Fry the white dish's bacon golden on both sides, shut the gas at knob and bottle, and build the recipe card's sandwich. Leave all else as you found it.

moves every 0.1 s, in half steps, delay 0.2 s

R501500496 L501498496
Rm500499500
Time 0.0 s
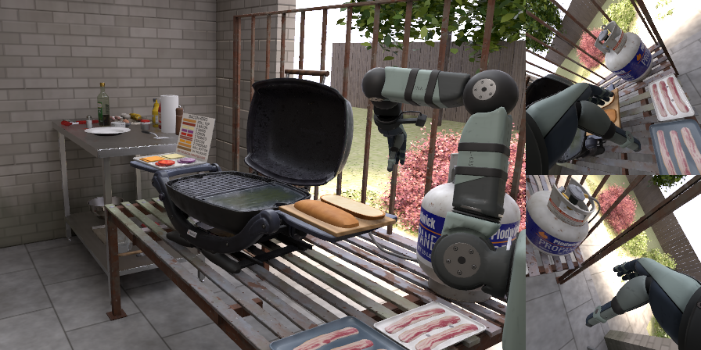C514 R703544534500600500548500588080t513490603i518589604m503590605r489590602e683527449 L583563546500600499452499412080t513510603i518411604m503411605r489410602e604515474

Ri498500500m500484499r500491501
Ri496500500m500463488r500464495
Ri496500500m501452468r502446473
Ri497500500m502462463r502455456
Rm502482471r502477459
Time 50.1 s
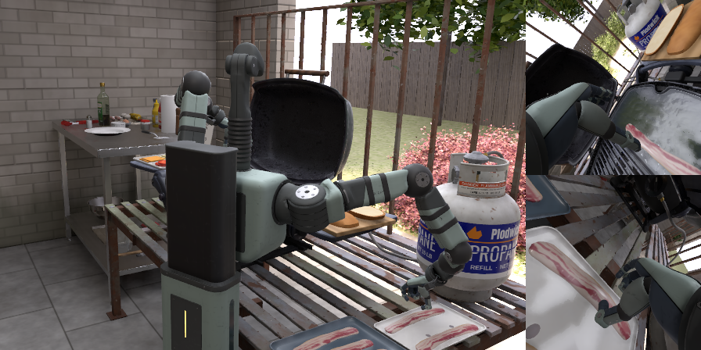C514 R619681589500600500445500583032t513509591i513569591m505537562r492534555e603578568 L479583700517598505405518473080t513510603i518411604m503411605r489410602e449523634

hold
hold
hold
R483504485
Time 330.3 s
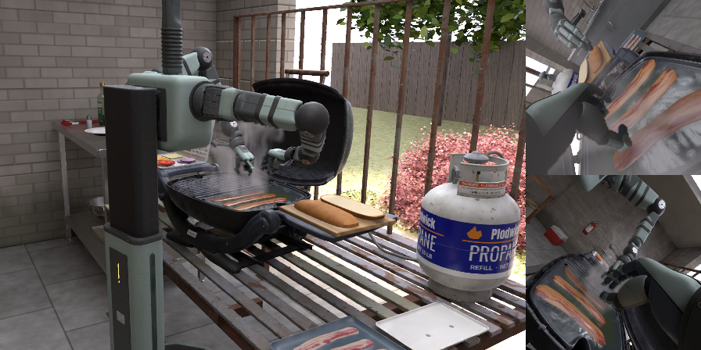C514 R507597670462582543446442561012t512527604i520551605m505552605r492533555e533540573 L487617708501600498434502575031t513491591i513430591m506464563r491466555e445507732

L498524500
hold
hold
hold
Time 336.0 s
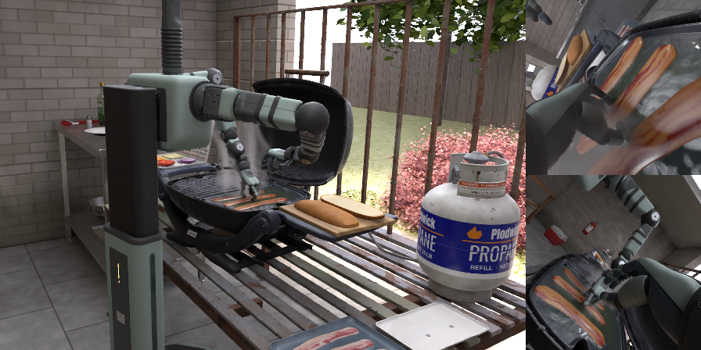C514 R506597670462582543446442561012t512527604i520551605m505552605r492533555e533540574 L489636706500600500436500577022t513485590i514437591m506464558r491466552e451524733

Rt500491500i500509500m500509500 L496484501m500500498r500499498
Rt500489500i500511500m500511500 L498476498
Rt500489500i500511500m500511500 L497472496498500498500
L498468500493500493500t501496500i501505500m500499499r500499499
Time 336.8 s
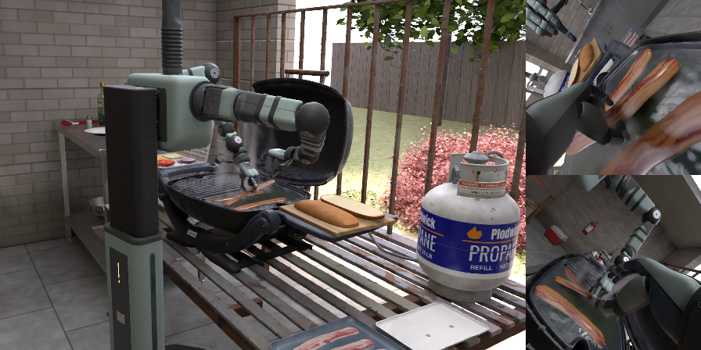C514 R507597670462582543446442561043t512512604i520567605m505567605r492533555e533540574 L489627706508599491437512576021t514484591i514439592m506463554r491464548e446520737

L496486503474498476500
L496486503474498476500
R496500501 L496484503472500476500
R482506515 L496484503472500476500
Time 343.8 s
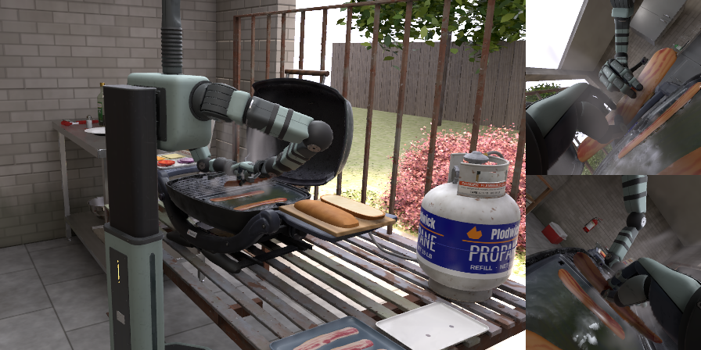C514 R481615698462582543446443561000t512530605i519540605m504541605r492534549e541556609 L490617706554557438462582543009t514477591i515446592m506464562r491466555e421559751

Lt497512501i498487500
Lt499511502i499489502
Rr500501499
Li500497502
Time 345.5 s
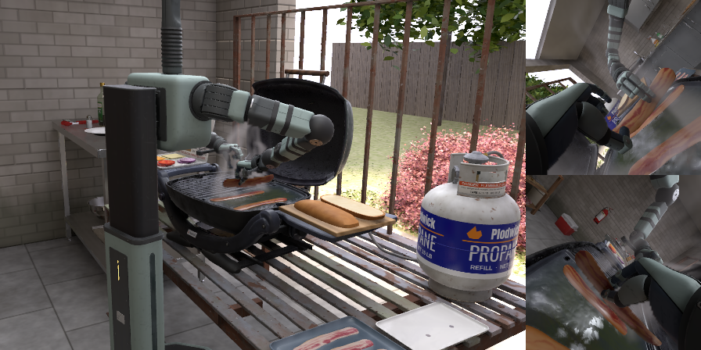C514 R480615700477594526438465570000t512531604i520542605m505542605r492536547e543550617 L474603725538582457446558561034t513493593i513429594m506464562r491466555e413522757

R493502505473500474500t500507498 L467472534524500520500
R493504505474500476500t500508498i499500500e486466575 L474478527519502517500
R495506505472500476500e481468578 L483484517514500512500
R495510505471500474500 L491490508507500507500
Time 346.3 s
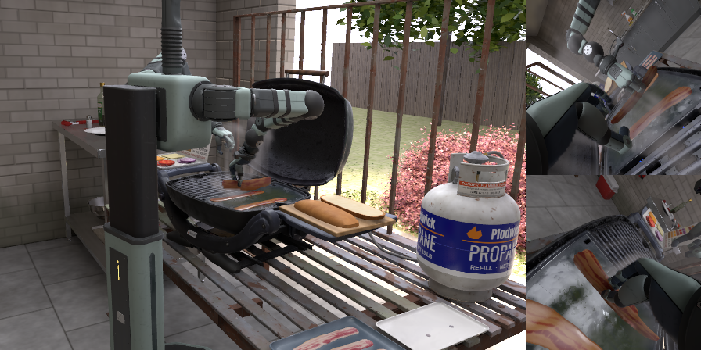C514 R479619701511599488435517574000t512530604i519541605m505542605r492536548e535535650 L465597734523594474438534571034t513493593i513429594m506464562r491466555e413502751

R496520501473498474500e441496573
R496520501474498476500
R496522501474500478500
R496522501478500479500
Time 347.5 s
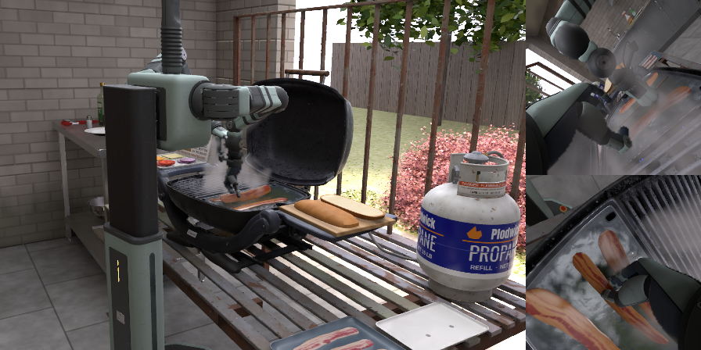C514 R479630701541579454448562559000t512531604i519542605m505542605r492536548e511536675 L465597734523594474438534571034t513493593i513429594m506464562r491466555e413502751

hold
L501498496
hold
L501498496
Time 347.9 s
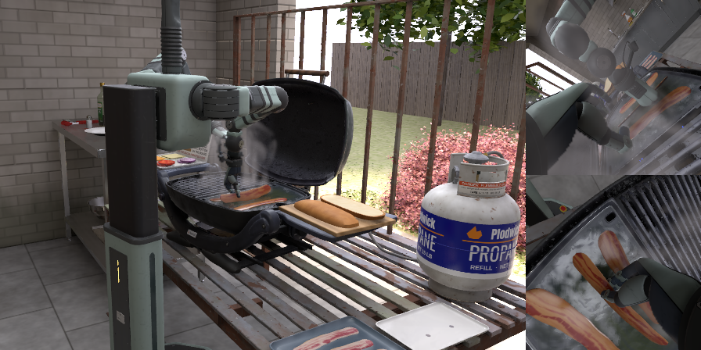C514 R479630701541579454448562559000t512530605i519541605m505541605r492535548e511536675 L466597734523594474438534571034t513493593i513429594m506464562r491466555e413502751

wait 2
Rt500506498i500499500m500498499
Rt500502499i500499500m500499500
Rt500499500i500501500m500501500
hold
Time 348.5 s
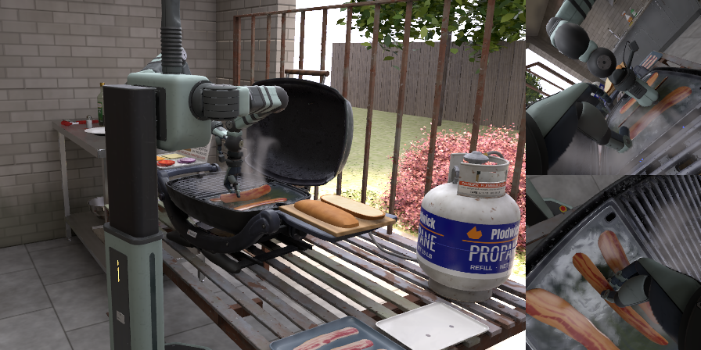C514 R479630701541579454448562559000t512530604i520541605m505542605r492535548e511536675 L466597734523594474438534571034t513493593i513429594m506464562r491466555e413502751

Rt500499500i500501500
Ri500502501m500502500
Rt500498500i500506501m500504500
Rt501495499i501510500m500508500r500499502
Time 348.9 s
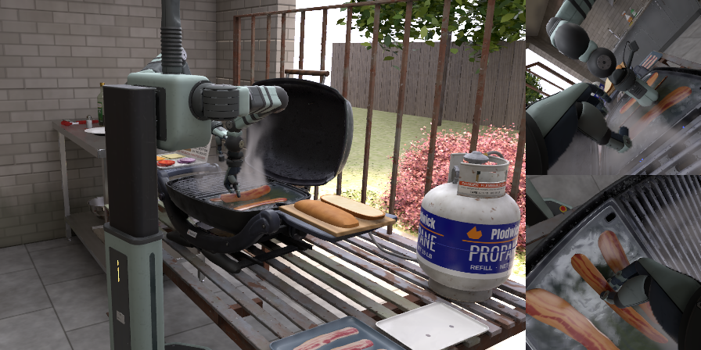C514 R479630701541579454448562559002t511527605i519541605m505543605r492535548e511536675 L466597734523594474438534571034t513493593i513429594m506464562r491466555e413502751

Ri501516500m500507500r500499504
Rt501498500i500509499r500499505
Rt500501500i500504499m500503500r500499505
Rt500503500i500498500
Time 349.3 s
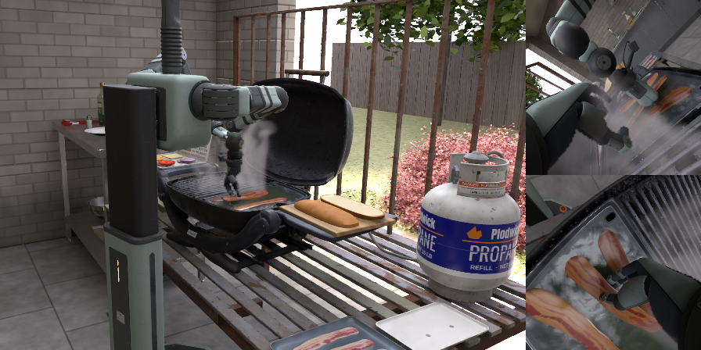C514 R479630701541579454448562559016t512523604i520553605m505550605r492534551e511536675 L466597734523594474438534571034t513493593i513429594m506464562r491466555e413502751

Rt500503500m501501500r500500503
hold
Rm501501501
hold
hold
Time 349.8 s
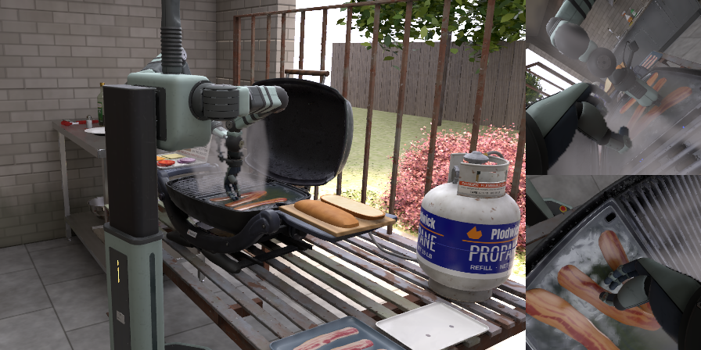C514 R479630701541579454448562559012t512527604i520551605m506552606r492534556e511536675 L466597734523594474438534571034t513493593i513429594m506464562r491466555e413502751

hold
Rm499500500
hold
R501500496
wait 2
Rm501500500
hold
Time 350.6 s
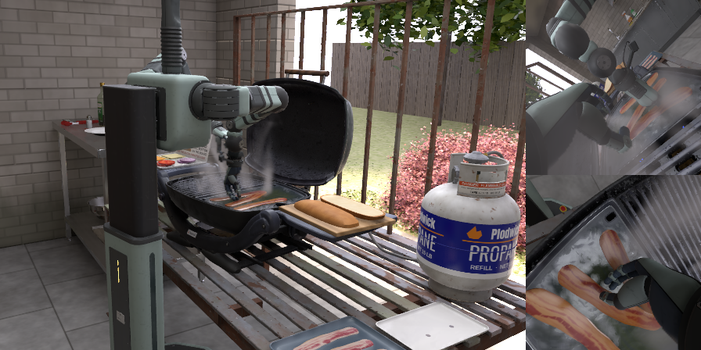C514 R479630701541579454448562559012t512526604i520551605m506551604r492534556e512536675 L466597734523594474438534571034t513493593i513429594m506464562r491466555e413502751

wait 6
Rm500501499
hold
Rm499501500
hold
R498496500 Lt500498499i500502498
R495488505 Lt500496499i500503500
R491476508 Lt500490499i501508499m500500498r500500498
R494466503507500505500 Lt500498500i500501500m499500500r501500500
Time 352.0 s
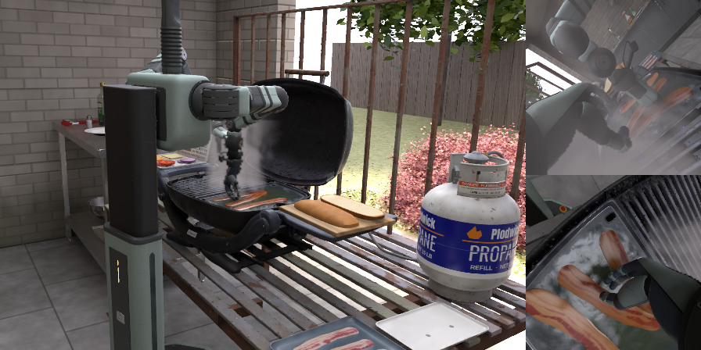C514 R478629702541579454448562559012t512526604i520551605m505552605r492534556e511535675 L466597734523594474438534571031t513491592i513431593m506464562r491466555e413502751

R507460491512500510500 Lt500494499i501506498m500500499r500500499
R527462469519500517500e578486436 Lt500504499i500497499m500500501r500500501
R541466453526500524500 L505500491i500497499
R548468445529500526500 L514506477505500503500
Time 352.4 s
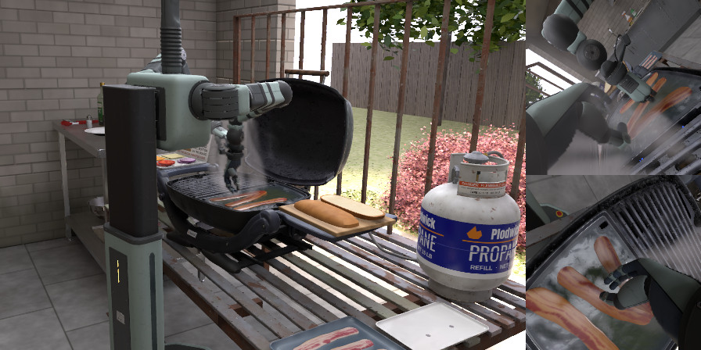C514 R480622700535585461444553564012t512526604i520551605m505552605r492534556e520531668 L465597734523594474438535571024t513486591i514435592m505464562r492466554e413502751

R548468445529500526500 L528514461507500507500
R546470446527500526500 L544520446510500509500
R546470446526500524500 L553528432512500510500
R546470446528502524500e539518335 L558530425512500510500
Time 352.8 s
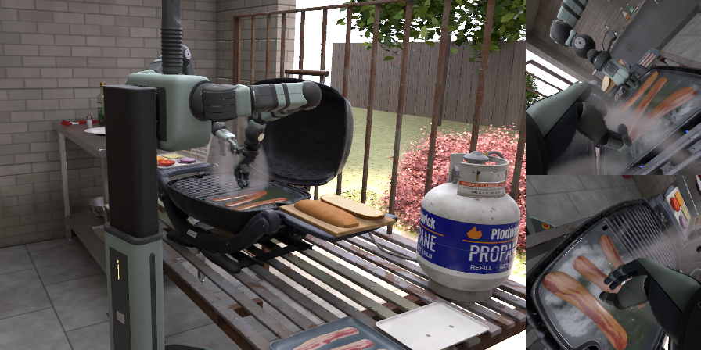C514 R489615689517597481436526572012t512526604i520551605m505552605r492534556e540530640 L471600727519596478437529572030t513490591i513431592m505464562r492466555e421501747

R548470445529502526500e518526331 L558532423512500510500
R548472445529500526500 L558532423514498510500
R546472446528500524500 L558530425514498510500
R546472446526500524500 L558530425514500512500
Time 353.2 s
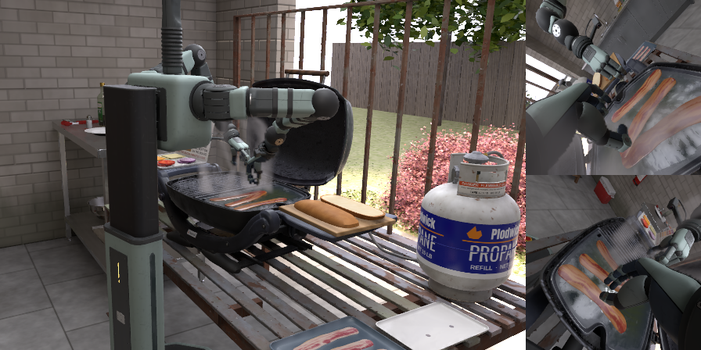C514 R500608677496600505434494575012t512526604i520551605m505552605r492534556e544534604 L486608709509599489435514574030t513490591i513431592m505464562r492466555e437502737

R546472448527500526500m501500500 L557532428512500512500
R546474450529500526500 L552538434512500510500e551532453
R542474448528500524500 L543544444509500507500e534544482
R540474451526500524500 L523546470507500503500e517550507
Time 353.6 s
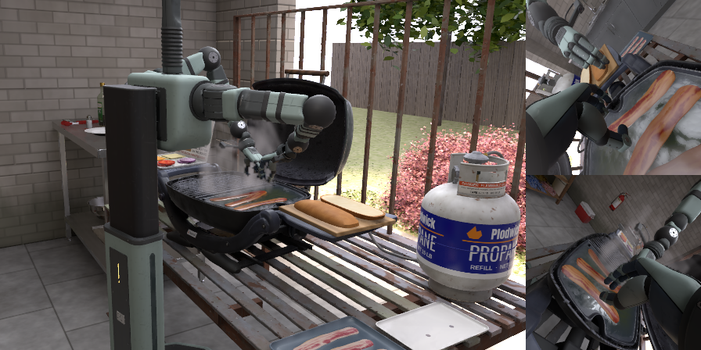C514 R508603668480595523437469571012t512526604i520551605m505552605r492534556e536537578 L496615696501600498434503575030t513490591i513431592m505464562r492466555e451506725

R539474455524500522500 L505540493
R530480462519500519500 L496524503
R520486472514500514500
R510492484509500507500
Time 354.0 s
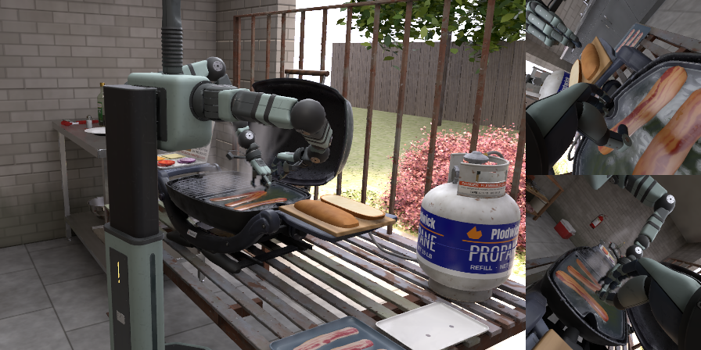C514 R517597658464584541445445563012t512526604i520551605m506552605r492534556e528537567 L500624692500600500434500575030t513490591i513431592m505464562r492466555e453514726

hold
hold
hold
hold
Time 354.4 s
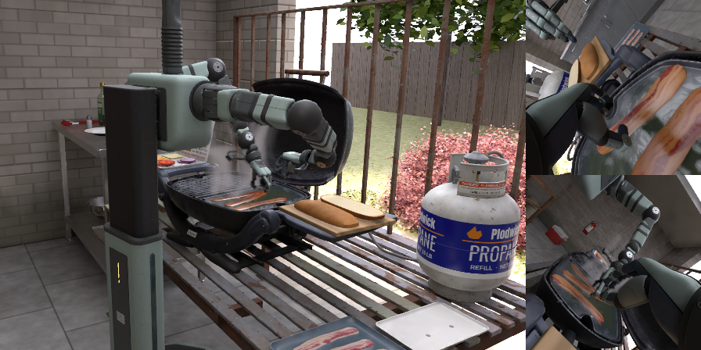C514 R518597656463582544446442561012t512526604i520551605m506552605r492534556e527538565 L500623692500600501434500575030t513490591i513431592m505464562r492466555e454514726

hold
R496498501 L496500501
R494498503 L496500503
L496498503
hold
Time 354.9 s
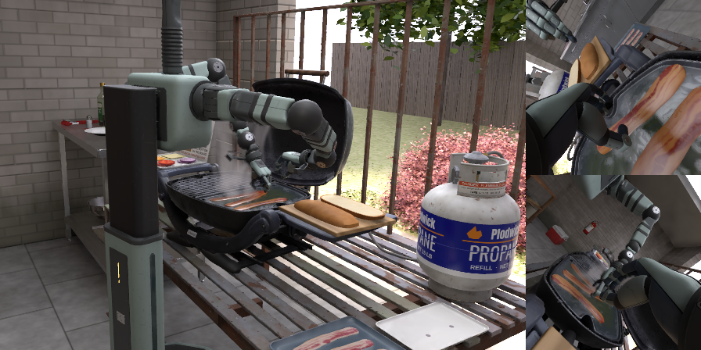C514 R518597657463582544446443562012t512526604i520551605m506552605r492534556e528538566 L500624692500600500434500575030t513490591i513431592m505464562r492466555e453514726

hold
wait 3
L496516499500502500500
L496534499498504500500
L496542501498506500500
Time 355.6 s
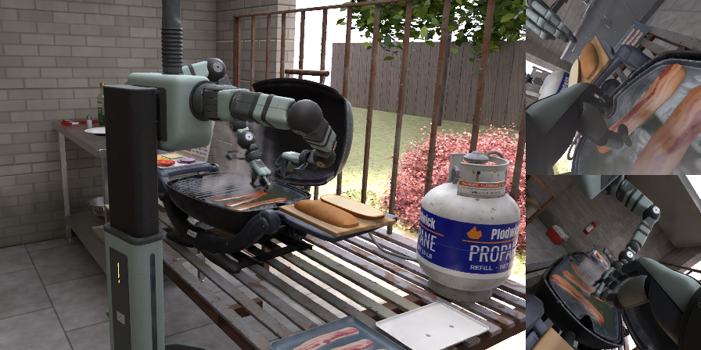C514 R518597657463582544446443562012t512526604i520551605m506552605r492534556e528538566 L500624693500600500434500576030t513490591i513431592m505464562r492466555e454515726

L496542501
L496534501
L498524500
L498512498
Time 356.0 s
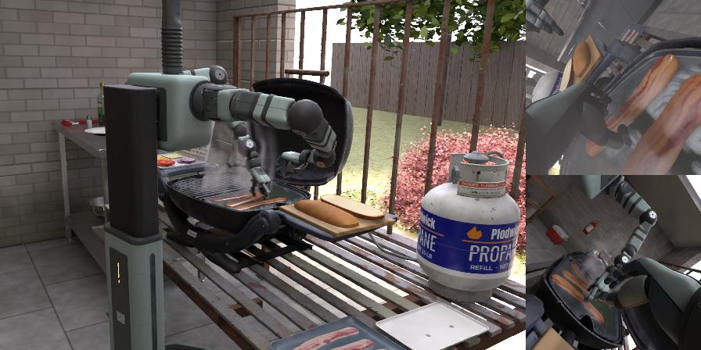C514 R518597657463582544446443562012t512526604i520551605m506552605r492534556e528538566 L499633692499600499437500578030t513490591i513431592m505464562r492466555e455524726

hold
hold
hold
L498502500
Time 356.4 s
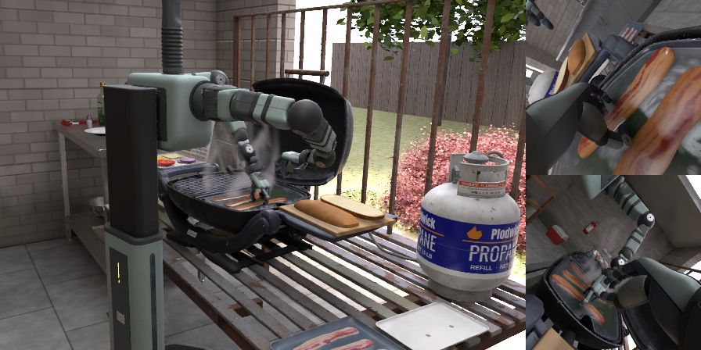C514 R518597657463582544446443562012t512526604i520551605m506552605r492534556e528538566 L499635692500600500437500577030t513490591i513431592m505464562r492466555e456526726

L498506500
L496508501500502500500
L496508501
L498498500500500500500
Li499500500
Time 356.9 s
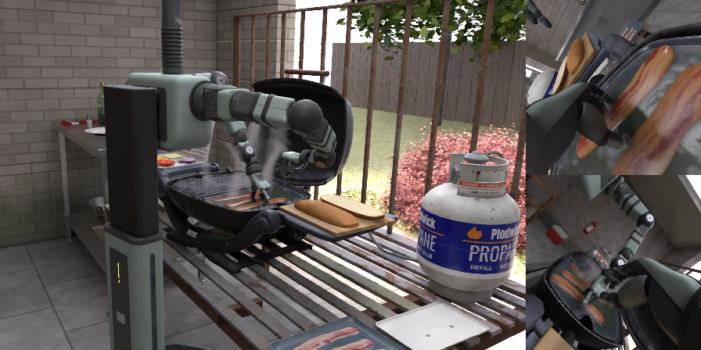C514 R518597657463582544446443562012t512526604i520551605m506552605r492534556e528538566 L499636692500600500437500578031t513490591i513431592m505464562r492466555e456527726

hold
hold
hold
hold
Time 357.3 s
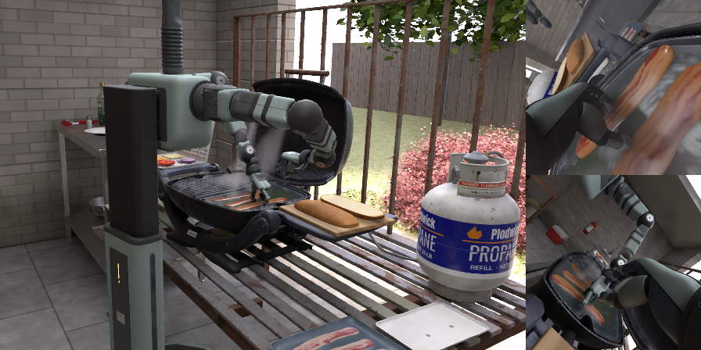C514 R518597657463582544446443562012t512526604i520551605m506552605r492534556e528538566 L499636692499600500437500578031t513491591i513431592m505464562r492466555e456526726

L496500501
hold
hold
L496502501
hold
Lt500501500
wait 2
Lt500498500i500502500
Lt501495500i501505500
hold
L498500498t501494500i501505500
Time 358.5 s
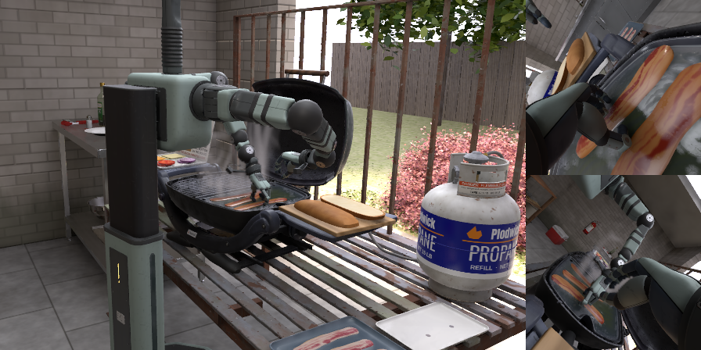C514 R518597657463582544446443562012t512526604i520551605m506552605r492534556e528538566 L499636692500600500437500578027t513488591i513433591m505464562r492466555e456527726

Li500505500
Li500505500
L498502500t500501500i500501500
Lt500499499i501503499m500500498r500500499
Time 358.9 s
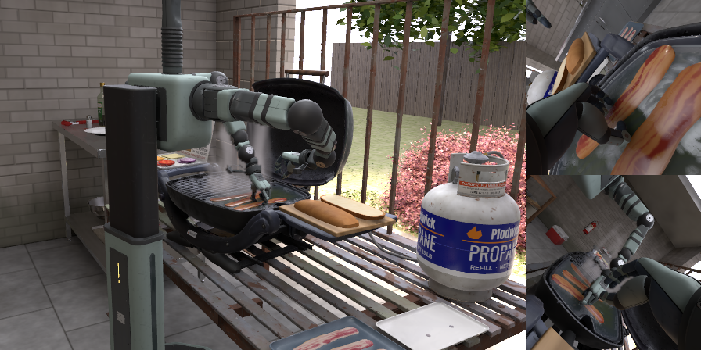C514 R518597657463582544446443562012t512526604i520551605m506552605r492534556e528538566 L499636692500600499437500578022t514485591i514437591m505464562r492466555e456527726

L496500501t500498499m500500497r500500497
L496500501t500496499i501504499
Lm500500497
Li500504499m500500497r500500498
Lr500500498
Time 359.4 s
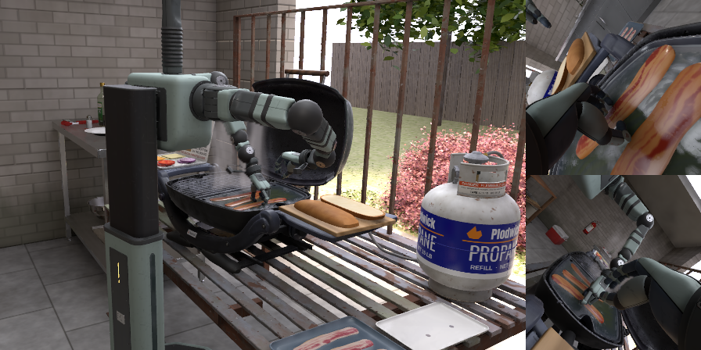C514 R518597657463582544446443562012t512526604i520551605m506552605r492534556e528538566 L499637692500600499437500578021t514485590i514438591m505464559r492466552e456527726

Lm500500497r500500498
Lt500497500i500505500r500500498
Rt500498500i500503500m500502500
Rt500494500i500506500m500506500 L498492500
Rt500491500i500510500m500509500 L496484501t500496499m500499499r500499499
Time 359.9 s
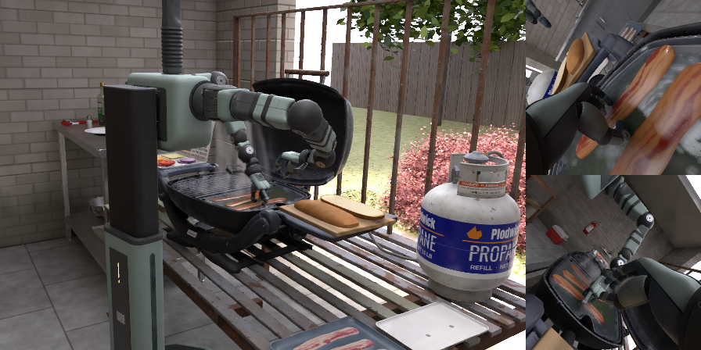C514 R518597657463582544446443562014t512526604i520552605m506553605r492534556e528538566 L499636692500600499437500578020t513484590i514439591m505464555r492466550e456527726

Rt500489500i500511500m500511500 L496476501t501495499i501504499
Rt500489500i500511500m500511500 L498470498500500498500
L498468500493500493500
L498470502486500486500
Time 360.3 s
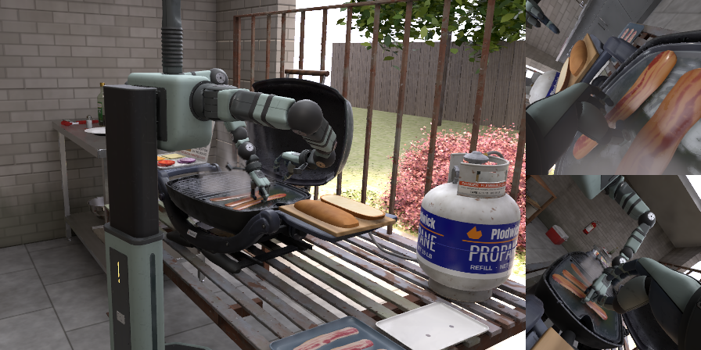C514 R518597657463582544446443562038t512514604i520565605m506565605r492534556e528538566 L499631692501600499437501578019t514483590i514439592m505463554r492465549e455522726

L499476504481500481500t500496499i501505498r500499499
L497482505476500478500
L497484505472500476500
L497484505472500476500
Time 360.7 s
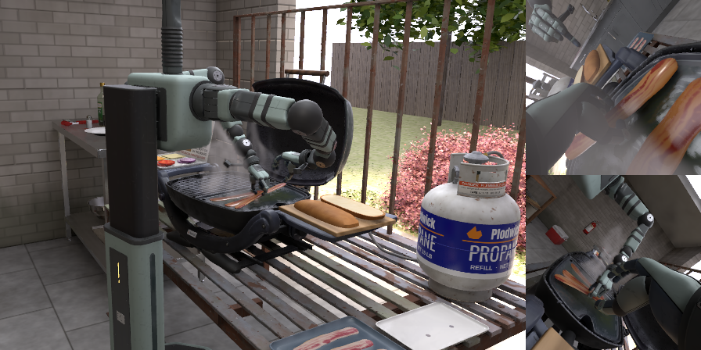C514 R518597657463582544446443562043t512511604i520567605m506568605r492534556e528538566 L500627692513598486438519576019t514483590i514440592m505463554r492465548e450524734

L497484505474500476500
R494500503 L497484505474500476500
R481506517 L497486505474500476500
R464514537 L499486504473500474500
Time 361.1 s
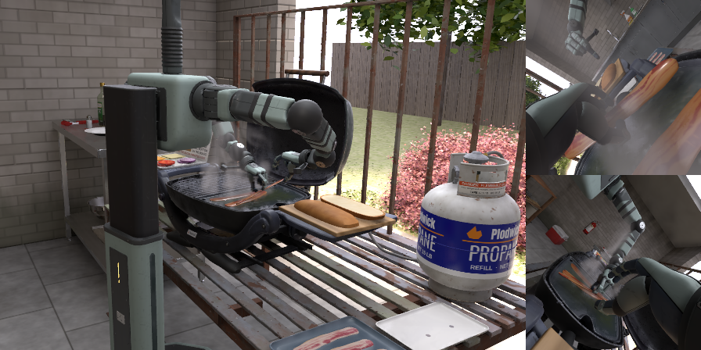C514 R518597657463582544446443562044t512511604i520567605m506568605r492534556e528538566 L500623693529589466444545569018t514482590i515440591m505463554r492464548e442534742

R448524555 L499486504471500474500
R438530565 L497486505472500476500
R435530570 L496488503474500476500
R438528565500500500500 L498488502476498478500
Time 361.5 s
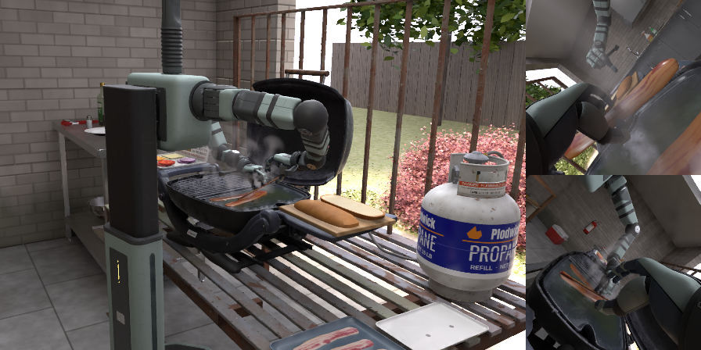C514 R506603670463582543446443562044t512511604i520567605m506568605r492534556e534539575 L501619693546571447456570556018t514482590i515440591m505463554r492464548e436548746

R450522551 L498490502481498483500
R465514534 L498492500486500488500
R480506515 L498494498493500493500
hold
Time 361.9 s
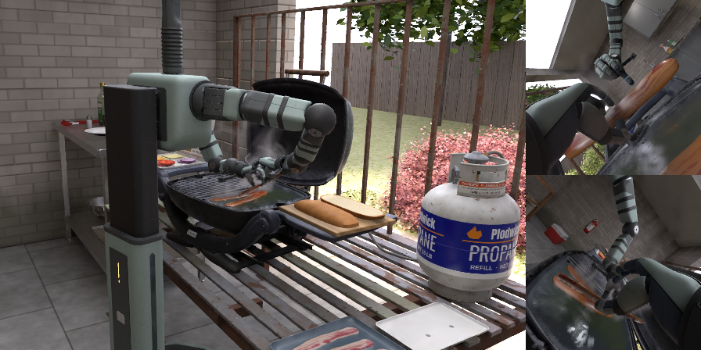C514 R497607680462582543446443562044t512511604i520567605m506568605r492534556e540542588 L501617694554558439464581546018t514482590i515441591m505463554r492464548e431560745

hold
hold
hold
hold
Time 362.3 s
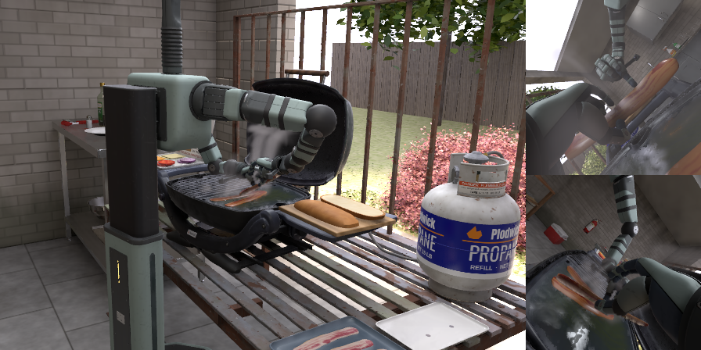C514 R497607680462582543446443562044t512511604i520567605m506568605r492534556e540543589 L501617693554558439464582545018t514482590i515441591m505463554r492464548e431560745

R500498500
hold
R500500500
R498500500
hold
